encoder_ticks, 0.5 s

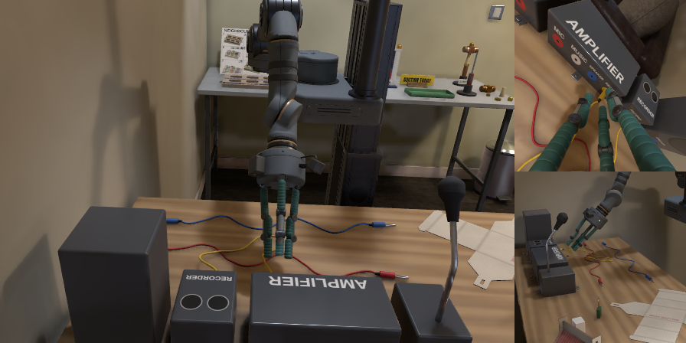R joints -6 -90 63 90 19 -20 85, 179 629 99, 1 70 -72, 0 72 70, 31. Torso joints 785. Base. Camera 234 1310 588, -1 -91 -43, -100 -1 5
1983,1027,2764,3071,2264,1820,3020,31,785,0,0,2048

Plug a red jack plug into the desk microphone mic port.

1964,1091,2708,3164,1687,1747,3385,31,785,0,0,2048
